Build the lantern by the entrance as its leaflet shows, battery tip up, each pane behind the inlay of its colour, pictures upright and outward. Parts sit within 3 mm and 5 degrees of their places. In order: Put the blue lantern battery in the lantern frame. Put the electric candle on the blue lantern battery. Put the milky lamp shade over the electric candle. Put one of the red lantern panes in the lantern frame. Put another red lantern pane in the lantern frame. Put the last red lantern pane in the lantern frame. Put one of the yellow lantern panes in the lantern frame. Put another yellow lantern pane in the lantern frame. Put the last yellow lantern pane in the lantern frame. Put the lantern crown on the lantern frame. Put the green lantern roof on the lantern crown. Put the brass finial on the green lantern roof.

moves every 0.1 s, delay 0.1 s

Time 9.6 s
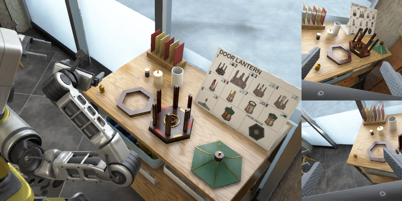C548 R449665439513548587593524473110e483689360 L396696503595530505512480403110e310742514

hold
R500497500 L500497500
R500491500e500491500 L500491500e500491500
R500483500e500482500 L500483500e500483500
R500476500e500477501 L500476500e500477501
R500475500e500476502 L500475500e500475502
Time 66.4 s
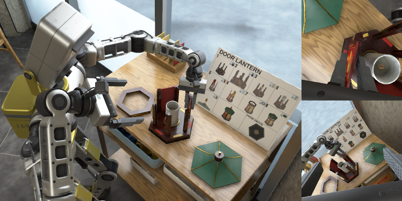C548 R492648386575548545538524411110e452672310 L543746464491592462403501525024e488702525

hold
hold
hold
hold
L500495500
L500488501
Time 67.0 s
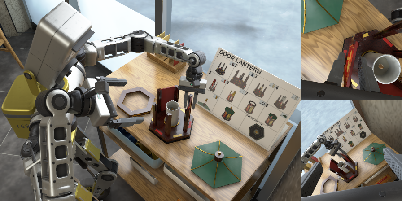C548 R492648386575548545538524411110e452672310 L543746464491592462403501525024e488702525

L500479504502500499500
L500473510504501496500
L501474523508502491500
L501480537511503487500
L502489549514504483500
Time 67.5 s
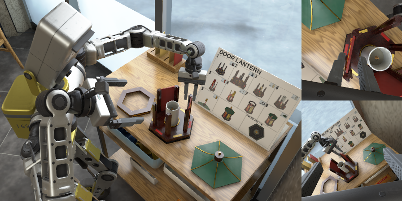C548 R492648386575548545538524411110e452672310 L544735469497595468404506527024e487697528

L501496557517506482500
L500498561516506485500
L500499561515506488500
L499500561513507492500
L498500560512508496500
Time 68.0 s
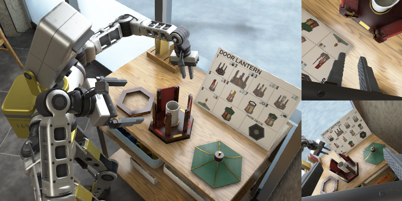C548 R492648386575548545538524411110e452672310 L544731500524597494412524540024e473693543

L497500560510507499500
L497500559508507501500
L496500559507508504500
L495500559506508507500e491495505
L495500558504507508500e497494502
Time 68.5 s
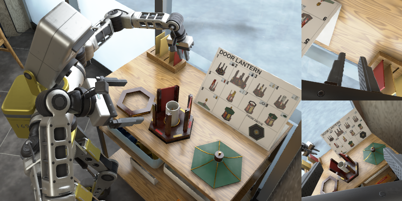C548 R492648386575548545538524411110e452672310 L542731533525597507419516557024e461692551

L495501557503507509500
L495503553503508509500
L496506547502507509500
L497510535502505507500
L499512523502503505500
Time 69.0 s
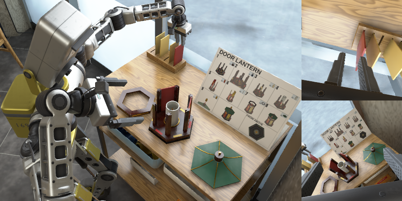C548 R492648386575548545538524411110e452671309 L540733563510599510427501568024e463690550

L500511511
L501509503
hold
L501501500
hold
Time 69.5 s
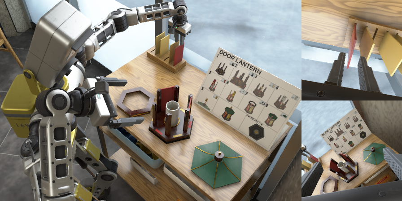C548 R492648386575548545538524411110e452671309 L539738569506599511429496570024e466691549

hold
L500503500
L501507501
L501513502
L502517502
L502520502
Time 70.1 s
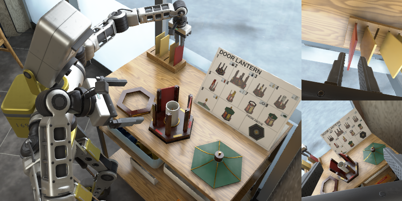C548 R492648386575548545538524411110e452671309 L540741570506599511429496570024e466692548

L501520502
L500515502500501500500
L500510501
hold
hold
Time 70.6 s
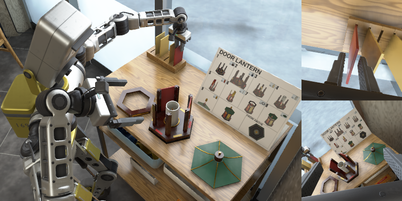C548 R492648386575548545538524411110e452671309 L540750571506599511429496570024e467695548

L501500501500500500476
hold
L500500500
hold
hold
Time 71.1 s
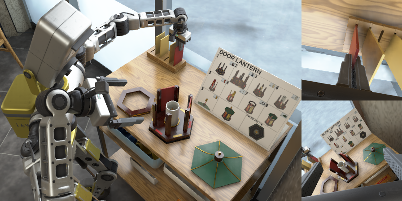C548 R492648386575548545538524411110e452671309 L540750571506599511429496570003e467695548

hold
L500495500
L500490499
L500481497500499500500
L500473494500498500500
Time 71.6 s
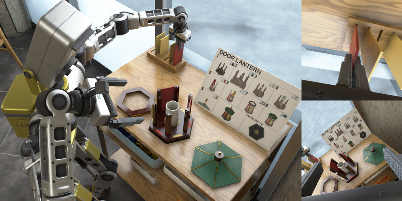C548 R492648386575548545538524411110e452671309 L540747570506599511429496570003e467695548

L498468485500494500500
L494468475500490500500
L491469463500485500500
L488471454499481500500
L487473449499479500500
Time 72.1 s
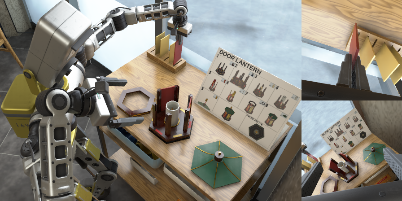C548 R492648386575548545538524411110e452671309 L537730557504599513417496556003e465690549

L487473447499479500500
L487474446499479500500e507491495
L487473446499479500500e509485493
L487473446499479500500e510478491
L487473446499478500500e511474489
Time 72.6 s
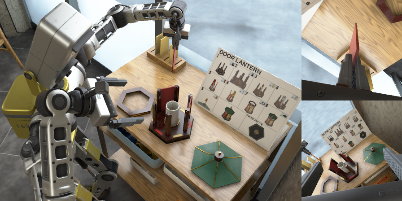C548 R492648386575548545538524411110e452672310 L530716528500599513402498520003e466685548

L486474445500478500500e511468486
L486477444500478500500e510464483
L486481444499478499500e508461480
L486486443499477499500e507461477
L486491442499476500500e511468473
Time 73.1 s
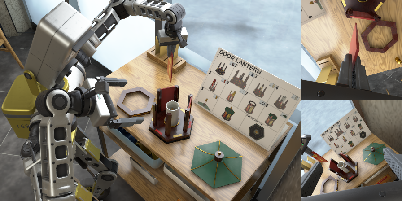C548 R492648386575548545538524411110e452672310 L523703499496599512402499478003e472668540

L486495440500476500500
L486498440500477500500
L486498442499477499500
L488502450499480499500
L490505461500484500500e510490475
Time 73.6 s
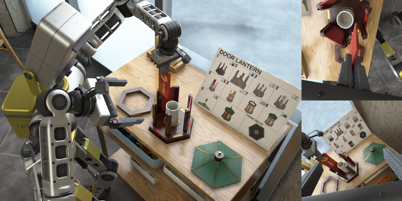C548 R492648386575548545538524411110e452671310 L515701467493599510421500439003e480656524

L494510475500490500500
L498512487499495500500
L499510495499498500500
L500506499
L500503500
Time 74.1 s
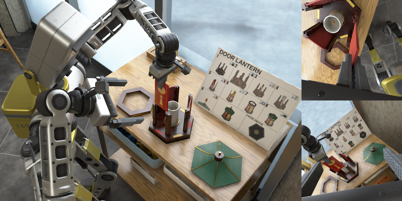C548 R492648386575548545538524411110e452671310 L512706458491599509430500429003e483654517

hold
hold
L500501500
L500503500
L500506500
L500510500
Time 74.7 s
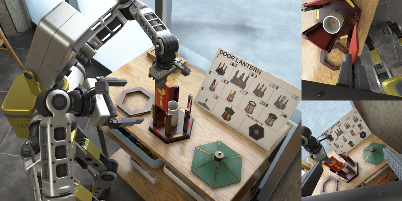C548 R492648386575548545538524411110e452671310 L512708458492599508430500429003e483654517

L500516500
L501522500
L501530500500499500500
L501536500
L500539500500500500500e507513499
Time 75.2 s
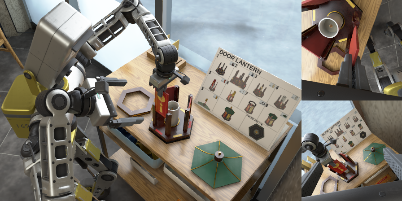C548 R492648386575548545538524411110e452671310 L513720458491599509430500428003e485659517

L500540500
L500540499
L500538499
L501530499
L501521500
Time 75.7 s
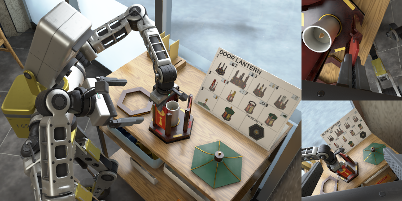C548 R492648386575548545538524411110e452671310 L512741458491599509430500428003e490667517

L501512500
L501506499
L500502499
hold
hold
L501500499500500500521
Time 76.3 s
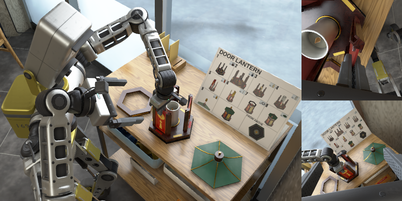C548 R492648386575548545538524411110e452671310 L512746458491599509430500428003e491670517

hold
hold
hold
L499500501
hold
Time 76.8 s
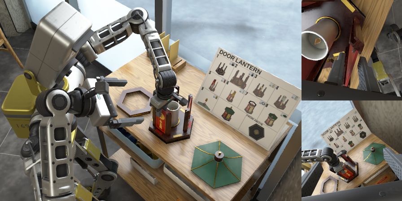C548 R492648386575548545538524411110e452671310 L513746457491599509430500428024e491670516

hold
hold
L500494500
L500487501
L500479504500499499500
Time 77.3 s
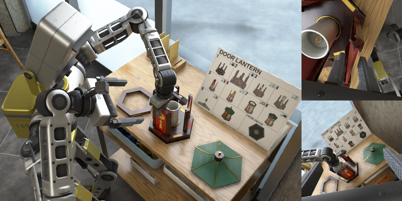C548 R492648386575548545538524411110e452671310 L513744458491599509430500428024e491670517

L501474510499496496500
L502475523498492492500e478485527
L502480536498488488500
L502488548499484485500
L502495556499482484500
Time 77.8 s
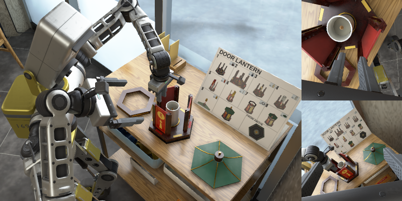C548 R492648386575548545538524411110e452672310 L513732470505600506442508419024e481664528

L502498560499480485500
L501499561499480487500
L500499561500480489500e453524533
L499499561501480492500e456526526
L499499561501480494500e459528520
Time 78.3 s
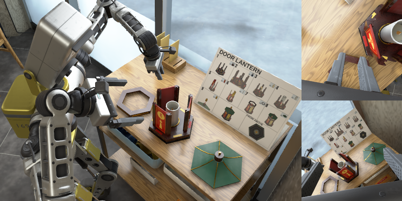C548 R492648386575548545539524411110e452672310 L514731503527596510479516404024e456674552

L499501562501479495500e463530515
L499500563500479496500
L498500563500479498500
L498500562500480498500
L498500562500480498500
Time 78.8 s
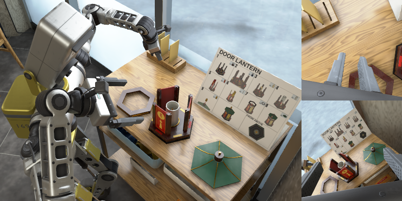C548 R492648386575548545538524411110e452672310 L513731536529594521518516403024e436689559

L498500562499480498500
L498500562499480498500
L498500561499480497500
L499500560498481496500
L499503557498482495500
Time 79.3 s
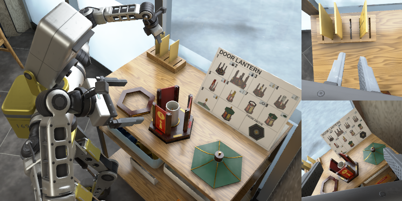C548 R492648386575548545538524411110e452672310 L512732570524593528554511416024e428695560

L501505551498484494500
L502509538499489495500
L504511526500493497500
L504511514
L504508506
